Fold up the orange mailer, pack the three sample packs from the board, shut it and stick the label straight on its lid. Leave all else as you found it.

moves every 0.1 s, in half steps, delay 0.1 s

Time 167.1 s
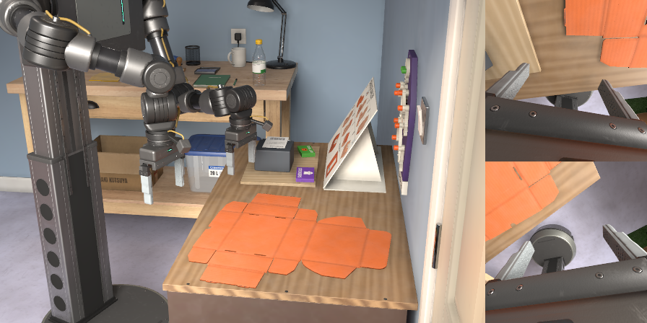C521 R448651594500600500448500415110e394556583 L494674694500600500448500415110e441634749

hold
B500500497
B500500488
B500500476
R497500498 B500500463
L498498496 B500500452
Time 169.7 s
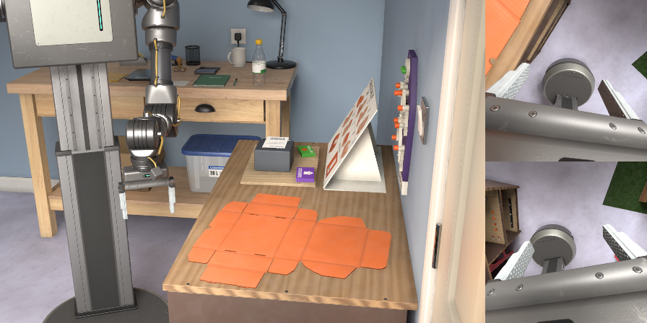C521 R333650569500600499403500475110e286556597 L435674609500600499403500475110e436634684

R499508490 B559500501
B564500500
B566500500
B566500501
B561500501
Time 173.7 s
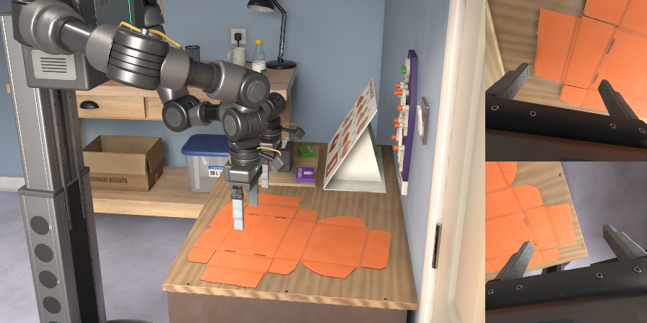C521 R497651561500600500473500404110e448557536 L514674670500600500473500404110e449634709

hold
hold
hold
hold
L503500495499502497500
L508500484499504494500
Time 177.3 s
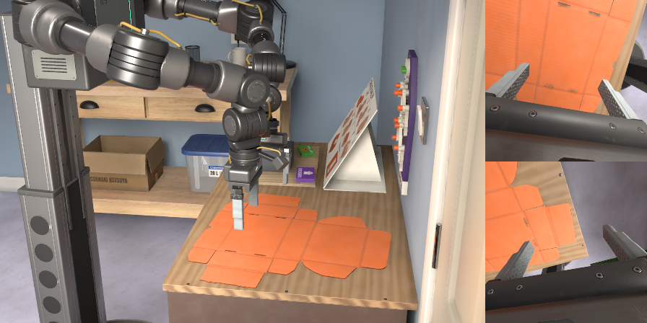C521 R497651561500600500473500404110e448557536 L508658629494598480404500529110e505565699

hold
hold
R500500500500496500500
R502502501499490502500
R506506502499480502500
R509508504499468502500
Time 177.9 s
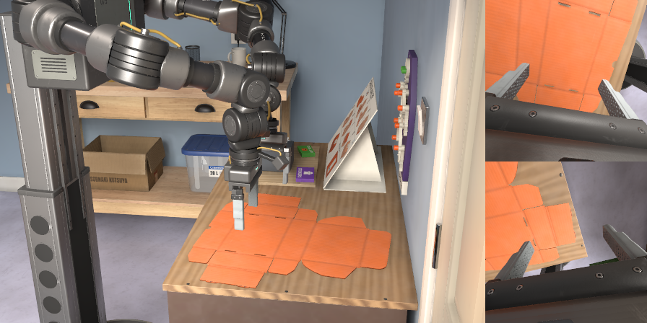C521 R497651561499600500477500403110e449557537 L508658629494598480404500529110e505565698

R512510503498456503500
R516512505497446505500
R518514505497436505500
R523514505497430505500
R524512504497426505500
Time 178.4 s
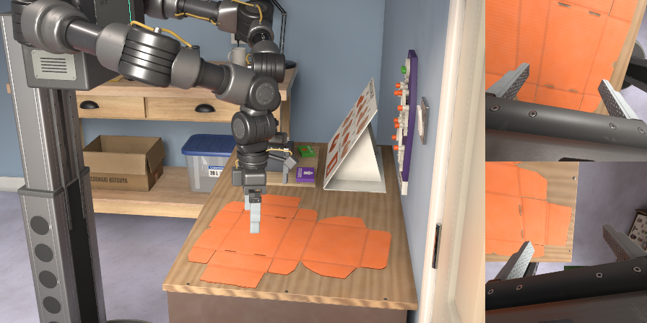C521 R501654562497600497521498402110e455557544 L508658629494598480404500529110e505565698

R525510502497426505500
R526508500496424507500
R528506501496426507500
R528504504497430505500
R525502502497436505500
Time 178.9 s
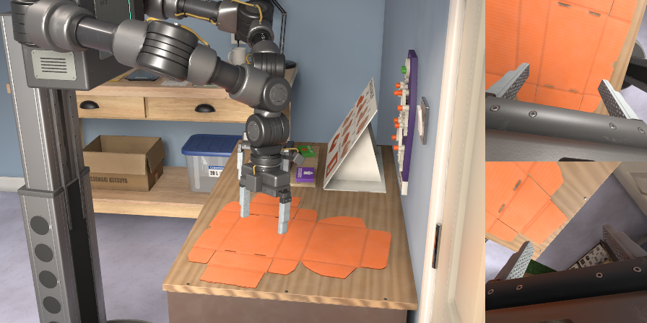C521 R508657563495599491576498435110e462556554 L508658629494598480404500529110e505565698

R523500501497444505500
R522498500496454502500e514500523
R516498501496464502500e506504516
R510498499499476502500
hold
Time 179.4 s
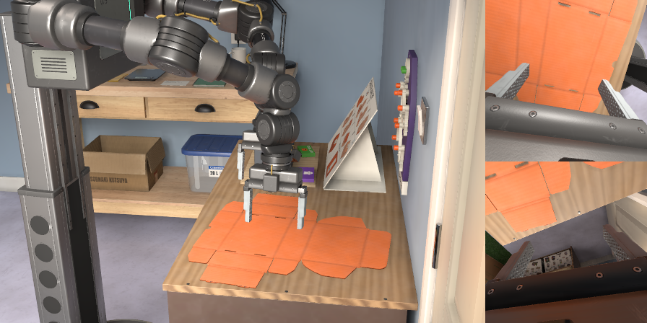C521 R513657563496599487596500472110e465556560 L508658629494598480404500529110e505565698

hold
R500500500500500500500
hold
hold
R499500502498500499460 L499500502500500500486
R499500502498500499460
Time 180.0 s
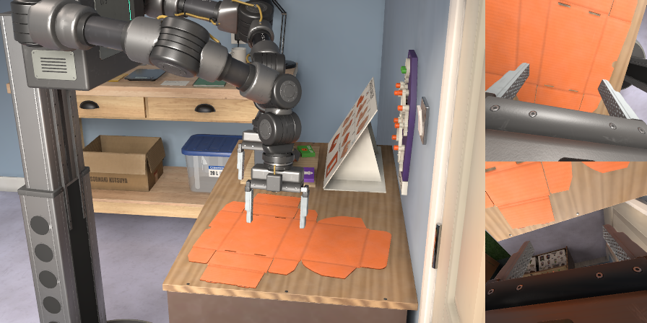C521 R513657563496599487597500475110e465556560 L508658629494598480404500529110e505565699

R499500502500500500460
R499500502500500500460
R499500502500500500460
R500500500500500500460
R500498500500500500472
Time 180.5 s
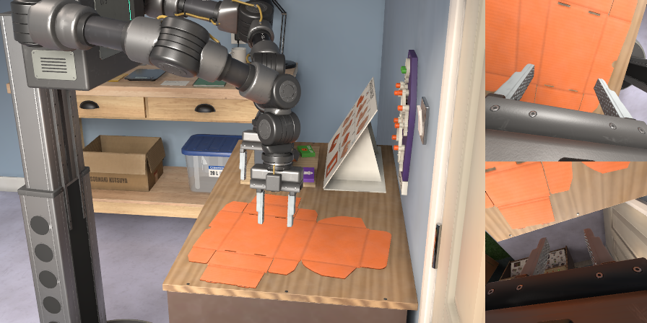C521 R513657563496599487597500475041e465556560 L508658629494598480404500529096e505565699

R500500500
hold
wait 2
R500502500 L500504500
R500514500e502514501 L500514500e499514497
R500530500e502530501 L499530502e499530497
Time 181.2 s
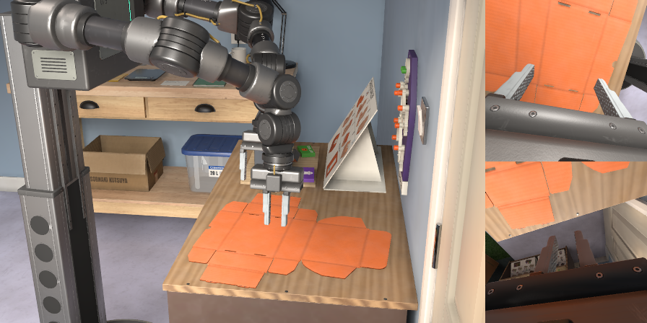C521 R513658563496599487597500475028e465557560 L508660629494598480404500529096e505566698

R500546500e501544503 L499546502e499542497
R500550500e501548503 L502552501e499548497
R500548500e501546503 L501548498e499546497
R500542500e500542500 L500540500e500542500
R499536502e500538500 L499536502e503536499
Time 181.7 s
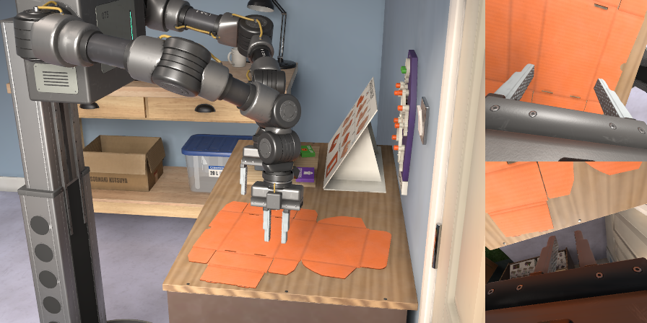C521 R513669563496599487597500475028e466568561 L508671629494598480404500529096e505577698

R497538501e500540500 L499540502e503540499
R500542500e500544500 L500544500e499546497
R500542500e500542500 L500542500e498544499
R500536500e500536500 L500534500e500536500
R500532500e500532500 L500532500e501534498
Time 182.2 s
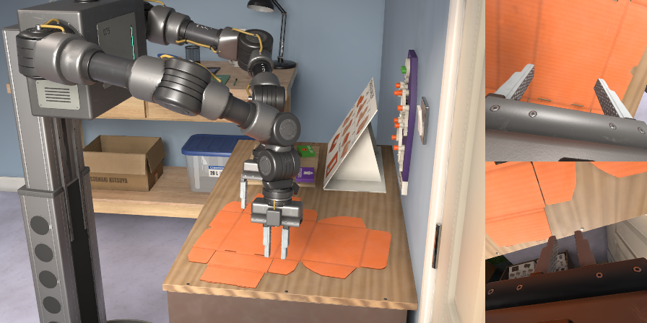C521 R513679563496599487597500475028e466578560 L508681629494598480404500529096e505587698

R498526499e499528497 L499526502e503530499
Re499518497 Le504520500
R500502500
hold
hold
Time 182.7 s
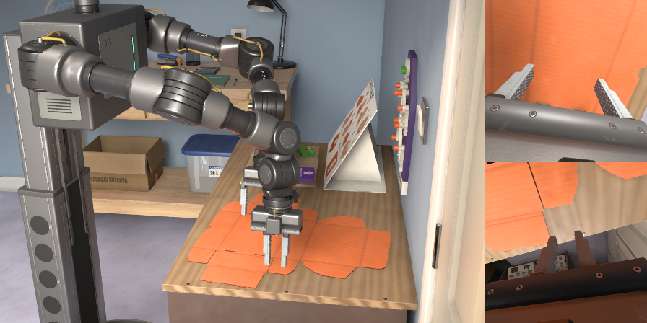C521 R513683563496599486597500475028e465581560 L508684630494598480404500529096e505591699

hold
L500504500
L498518499
L498532499502500501500
L498540499
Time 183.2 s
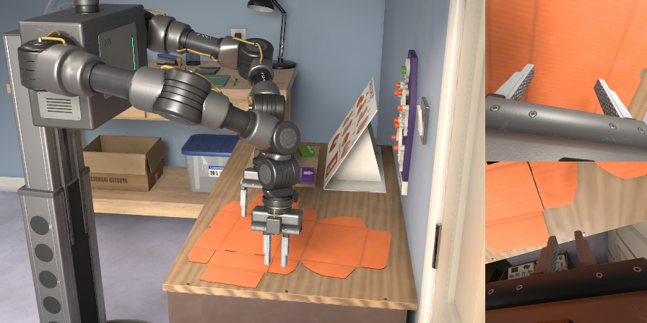C521 R513683563496599486597500475028e465582560 L508688630494598480404500529096e505593698

R499502502 L500538500
R500510504 L500528500
R502520508 L500518500
R502528511 L500512500
R502530511 L499512502
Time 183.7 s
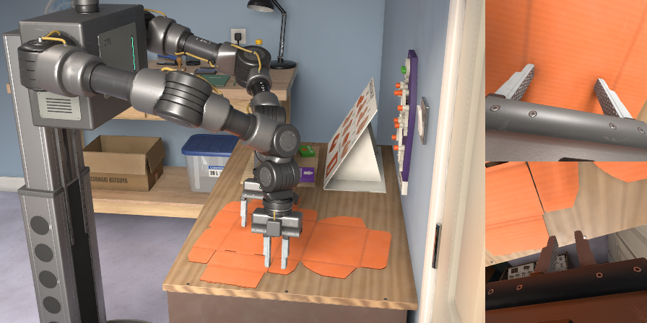C521 R513686565496599487597500475028e466584562 L508693629494598481404500529096e503597696

R504528512 L499516502
R503526509 L499522502
R504518505 L499526502
L499530502
hold
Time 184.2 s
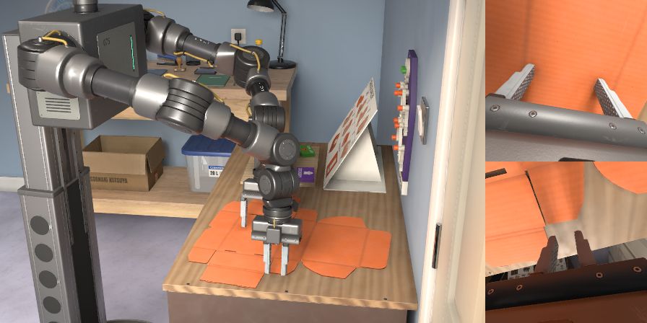C521 R513691567497599486597500475028e467588565 L508693629494598480404500529096e503597696

hold
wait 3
R507504497
R509506497
hold
hold
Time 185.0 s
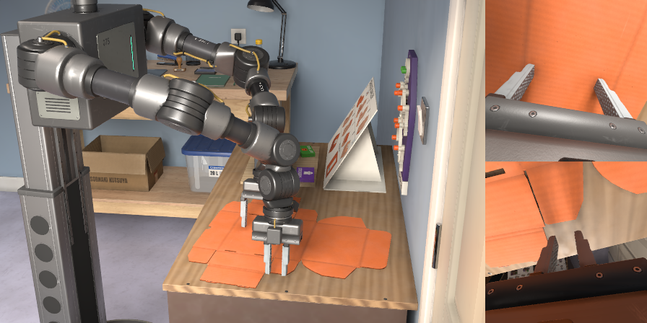C521 R514691566497599486597500475028e467589566 L508693629494598481404500529096e503597696

hold
R504512500 L499528502
R507520504 L499526502
R506522509501500503500
R508514510
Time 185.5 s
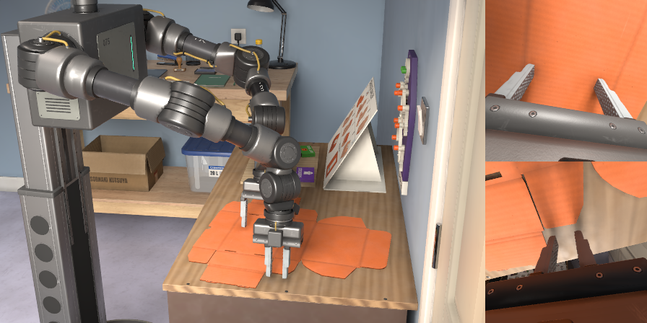C521 R514694567496599487597500475028e468591568 L508693629494598481404500529096e503597696

R507508512
R508506510
R507504507
R506504506499500497500
R506502506496498488500
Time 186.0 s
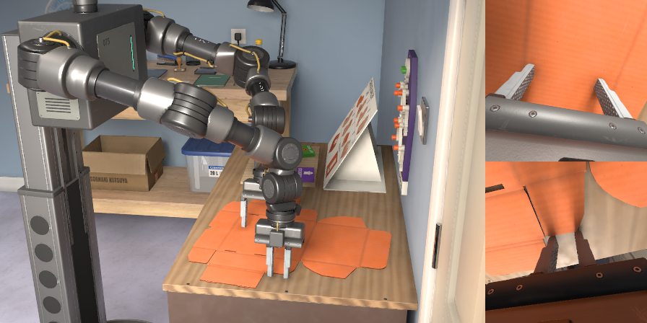C521 R515694569496599486597500474028e468592570 L508693629494598481404500529096e503597696

R507500504495496478500
R505498503497496472500
R505498503499498468500
R506496506513502473500
R506494509527508480500
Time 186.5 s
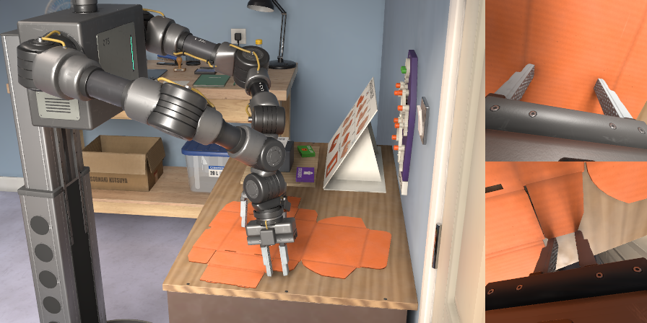C521 R515693569518597484594478475028e461589555 L508693629494598481404500529096e503597696

R505488510539506485500e451492428
R507484512542502487500
R507480514542500487500
R509482515541500488500
R510480521537498491500
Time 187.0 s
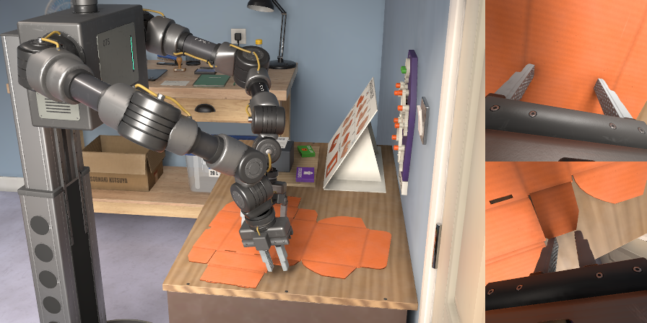C521 R516689571530594515591477464027e449589538 L508693629494598481404500529096e503597696

R512480529529498495500
R515480539517496504500
R519482548510494511500 L499524502
R524482559504492519500
R524488563501490524500
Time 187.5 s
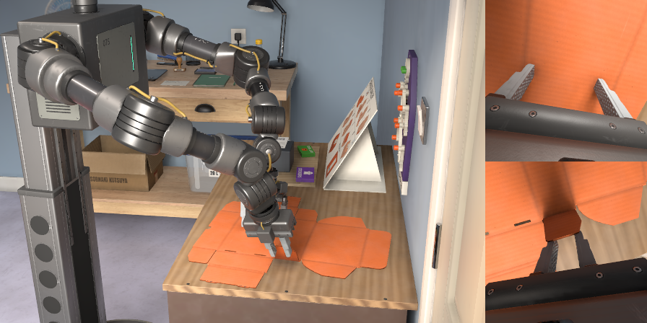C521 R518684581525592530593487465028e451588541 L508693629494598481404500529096e503597696

R525500568497490527500
R525514568495492523500
R522528565492494516500
R518538552489498510500
R513540535488500504500
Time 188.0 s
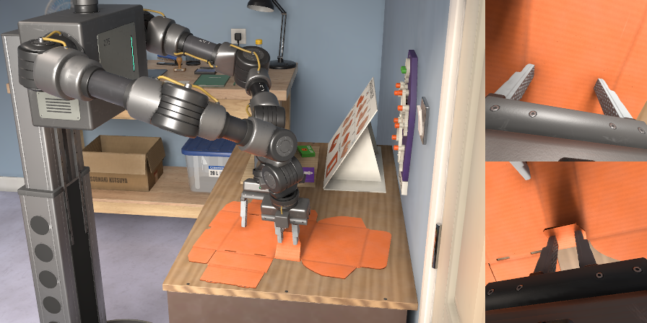C521 R523687597507596526596501471028e466590563 L508693629494598480404500529096e503597696

R510534521489500502500
R506526509
R505518503
R504512498
R504510498
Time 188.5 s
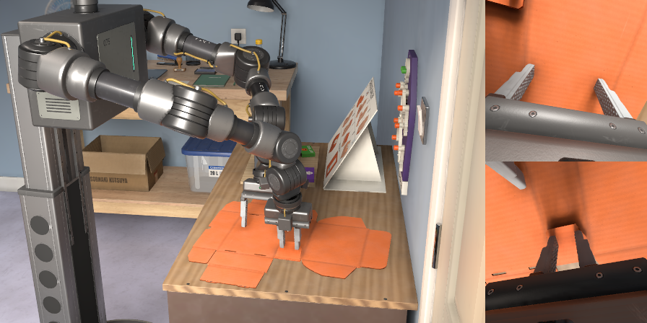C521 R524692600506597522596500471028e468593570 L508693629494598480404500529096e503597696

hold
R498506499
R478498498497500501500e494482472
R450488496496500502500
R431478493493500503500
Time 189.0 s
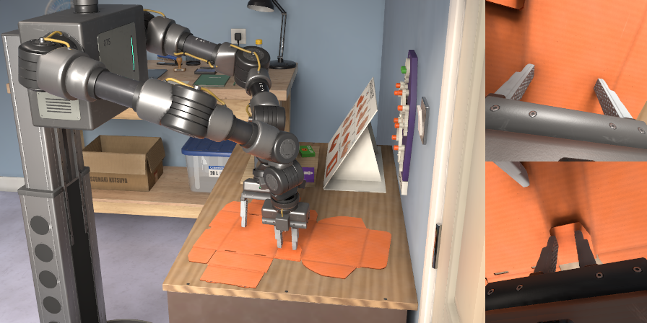C521 R520691600506598520596500471028e467590565 L508693629494598480404500529096e503597696

R418478490492500505500
R415482481490500505500
R410490470487500506500
R409496460484500506500
R405502452480500509500e478484464
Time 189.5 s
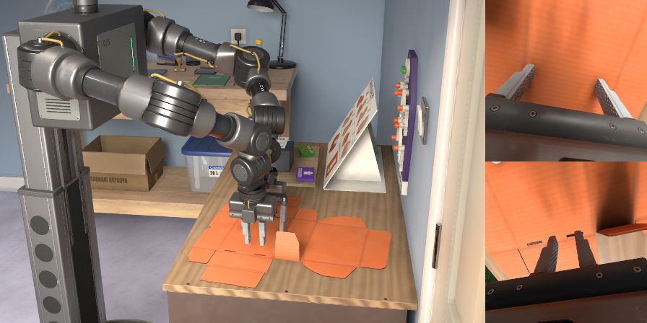C521 R497686595503599510596499471028e459585550 L508693629494598480404500529096e503597696

R405506452480500509500e482482472
R405508455480498509500e481492474
R406512458480498509500e484502480
R407518463481496507500e489508488
R420518472484496506500
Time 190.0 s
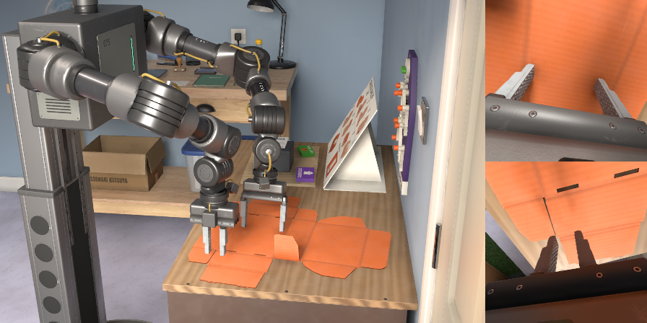C521 R473688584498600492596500472028e455583544 L508693629494598481404500529096e503597696

R438516481487496506500
R466510490
hold
hold
hold
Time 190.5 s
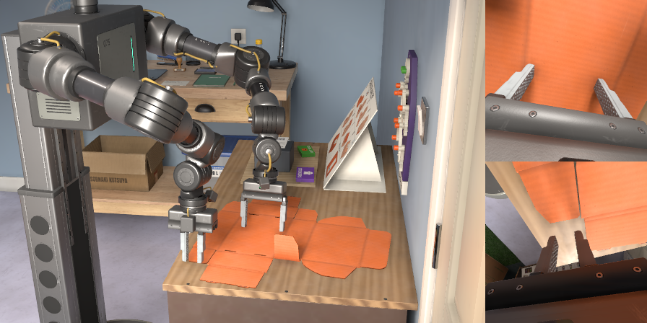C521 R464690581496599486597500474028e455585544 L508693629494598481404500529096e503597696

R505514503
R506526506
R506526509
R508516510
R507508512
R507504512500498500500
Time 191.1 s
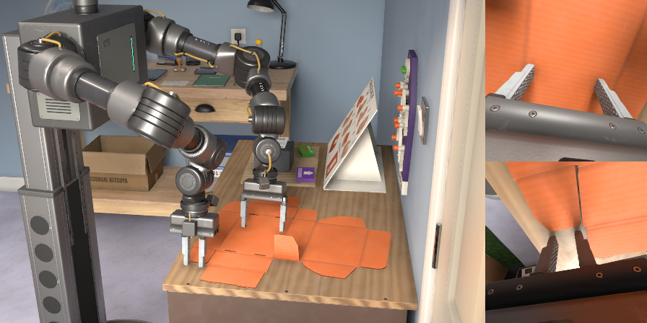C521 R465694583496599486597501474028e456589547 L508693629494598481404500529096e503597696

R506502509
R506502506499498497500
R506500506498498489500
R506498506497498479500
R506496506497496472500
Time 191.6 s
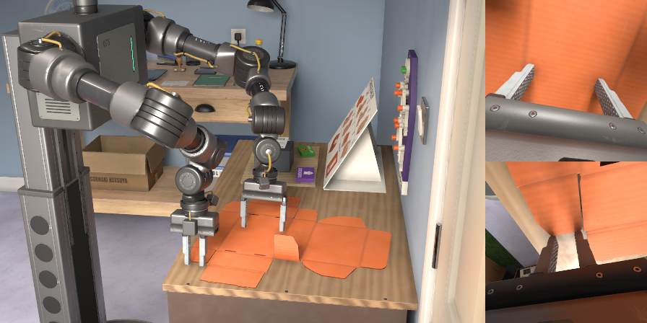C521 R465694584501599484597495475028e456589547 L508693629494598481404500529096e503597696

R506496506499498468500
R505494508513502473500
R505492508527508480500e434502429
R506488509539506485500e407498409
R506484509542504487500
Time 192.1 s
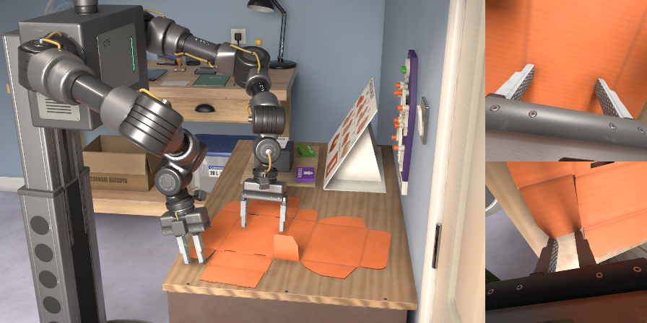C521 R465692585522597492593477471028e445590535 L508693629494598481404500529096e503597696

R507482512542500487500
R508480513541500488500
R510478518534500491500
R512478522527498496500
R514478533517496504500
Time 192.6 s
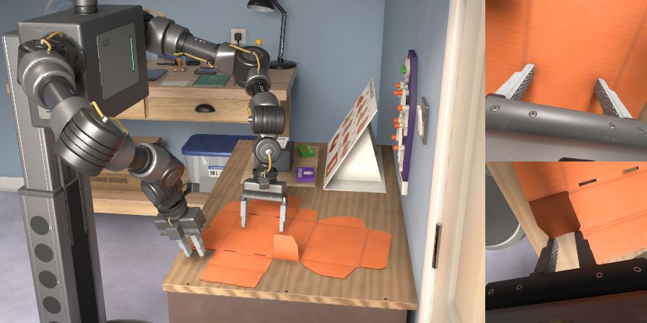C521 R466687588531592524591479463028e423592520 L508693629494598481404500529096e503597696

R518482542510494511500
R522484555502492518500
R522490562498490525500e599474557
R525500568497490527500e607480574
R525512568496492524500
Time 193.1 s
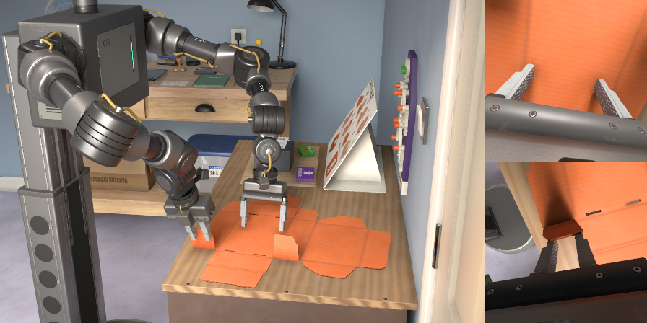C521 R470682601517594530595493469028e441587531 L508693629494598481404500529096e503597696

R522528562492496516500
R519536551487498508500
R513538535488498504500
R510534521491500503500
R505526510493500503500
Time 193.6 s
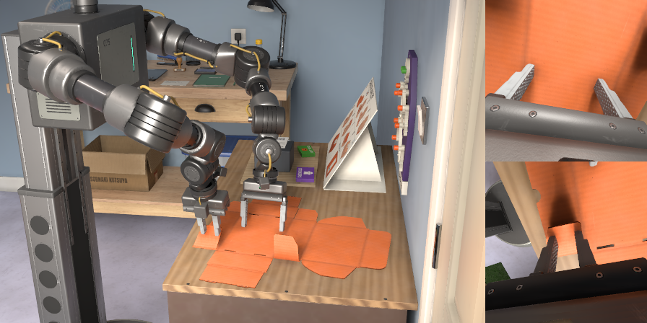C521 R474689614507597523596500472028e456592547 L508693629494598481404500529096e503597696

R505518503
R503510499
hold
R504506498
R504502500
R508492513499500502500
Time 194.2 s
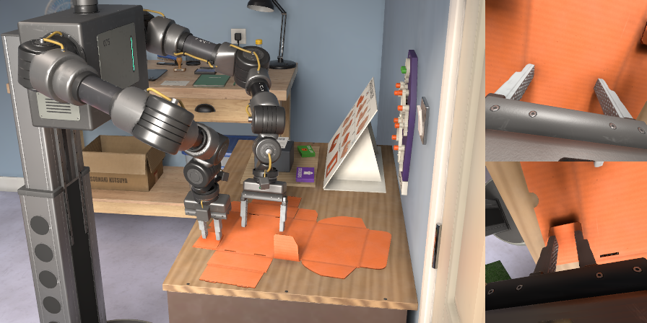C521 R474692615506598521596500472028e457593549 L508693629494598481404500529096e503597696

R516478527 L498522499
R527468525497500501500 L500508500
R533466512e520466520 L500492500
R525478502 L500490500
R510490499
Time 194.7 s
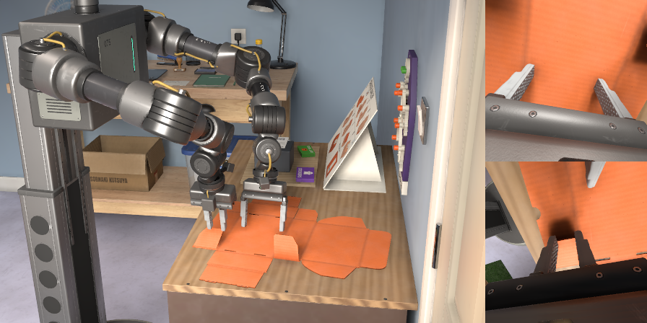C521 R479686619506598520596500472028e461587554 L508693629494598481404500529096e503596697

L497498501
hold
hold
hold
hold
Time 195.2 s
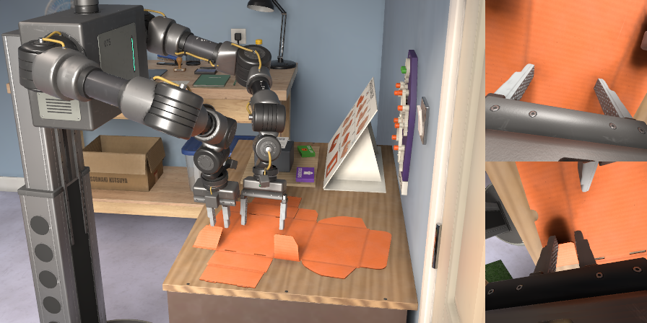C521 R480685619506598520596500472028e461587554 L508692629494598481404500529096e504596697

R496500502
hold
hold
hold
R527504496500500500540 L510482511501500498460
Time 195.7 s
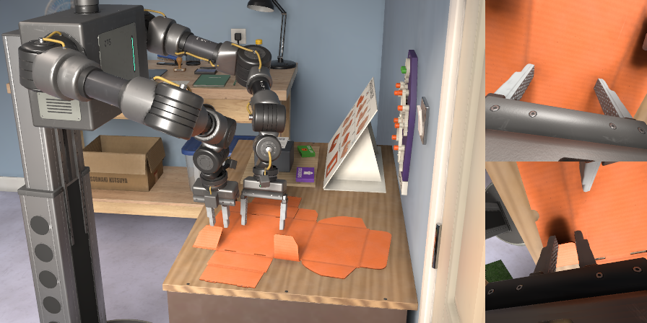C521 R479685619506598520596500471028e461587554 L508692629494598481404500529096e503596697

R553506492500500500540 L520466525504500498460
R574506486500500500540 L539468549508500498460e517462525
R576508485500500500540 L553486573514500497460
R579508485500502500540 L562496585515500495460
R574512486500502500534 L563498586515500495466
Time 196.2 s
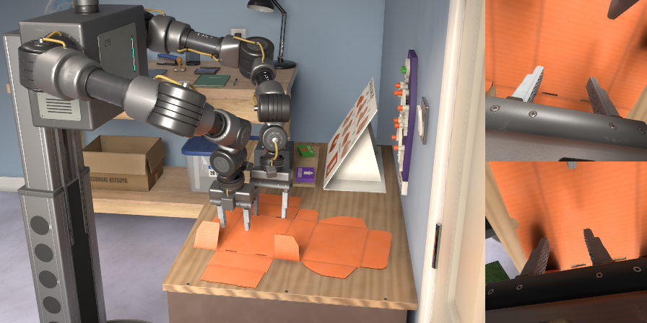C521 R494687617505598520596500472069e464587558 L516687641496599487404500529056e507589703

R554524490e513510528 L563498586515500495500
R530538494 L567498584518500495500
R512534496 L573506571522502493500
R504520498 L578516553523504494500
R500512500 L575522532523506494500
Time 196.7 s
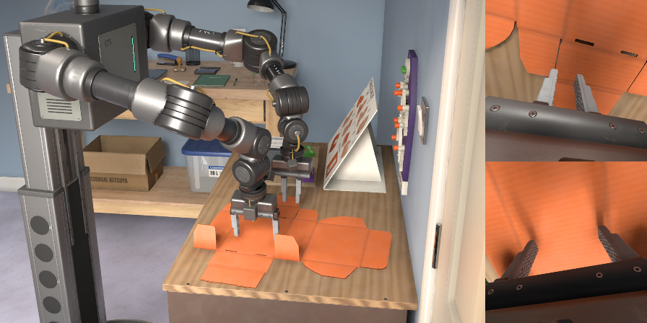C521 R504693615505598520596501471096e466591563 L533687661501600502404500530028e508588704

R498512499 L563520517520506494500
R498514499 L536512504
R498518499
R498522499 L504502500501500498500
R498526499
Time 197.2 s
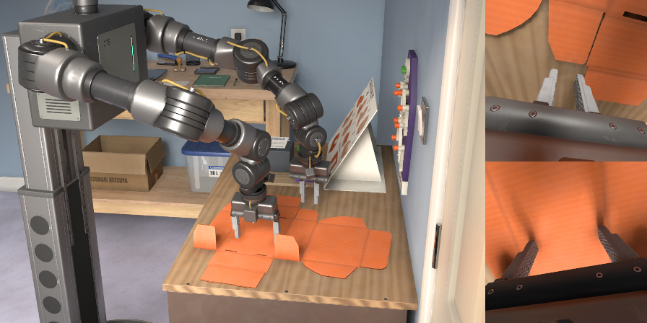C521 R504693615506598520596500471096e466591563 L543690664503599513405499532028e503592693

hold
L502504497
hold
hold
hold
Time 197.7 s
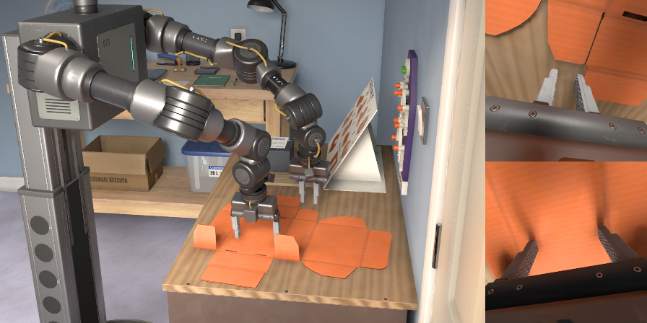C521 R504694615506598520596500471096e466591563 L543690664504599513405500532028e503592693

hold
hold
L507504497
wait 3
L507514497
L508524498
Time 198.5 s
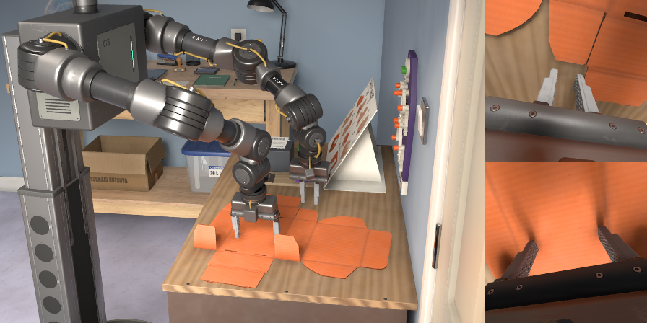C521 R504694615506598520596500471096e466592563 L544690664504599513405500532028e502593692

L504526493
L504516491
L500510486
L501504487
L500504488
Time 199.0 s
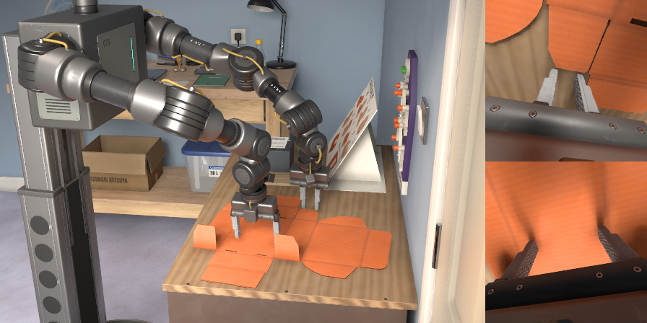C521 R504694615506598520596500471096e466591563 L543694662504599513405499532028e499597687

L503504492499500497500
L502502494498502489500
L502500494493504481500
L502498494489504474500e539466580
L503498492481502474500
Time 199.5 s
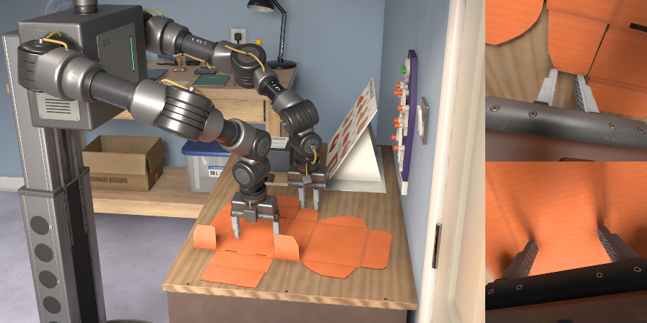C521 R504694615506598520596500471096e466591563 L544694662514598511406509533028e504593697

L501496491472498484500
L499494490465494499500
L499488487461494508500
L499486487458496513500
L498482484457500515500
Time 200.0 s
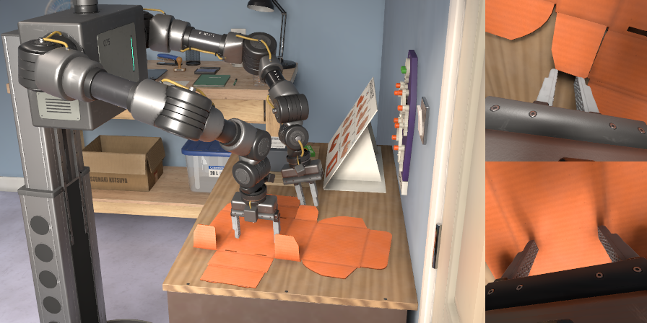C521 R504694615506598519596500471096e466591563 L543691661522597488406524525028e510590720

L498482482460500514500
L496480473466502512500
L492480464475502513500
L488480452487504513500
L487484446497506515500e503486452
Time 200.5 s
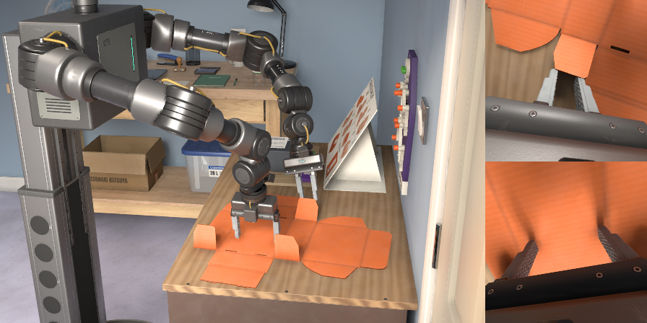C521 R504694615506598519596500471096e466591563 L542686656511591460404520519028e510592731

L486486441508508517500
L485488438516510520500
L482500429517510521500
L481514426515508517500
L483528434516504508500
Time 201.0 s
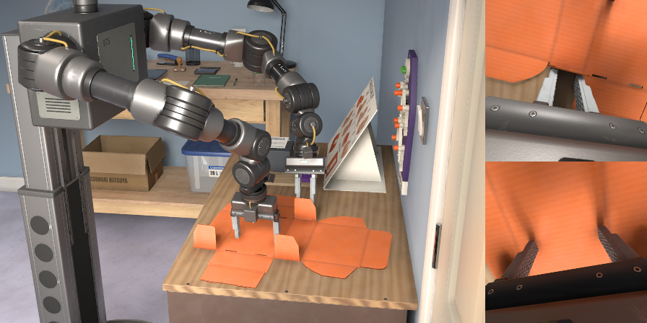C521 R504694615506598520596500471096e466591563 L537683641494594468404503528028e507590704

L486538448514502500500
L491538463514500497500
L498534477511500498500
L501526487507500497500
L504520493
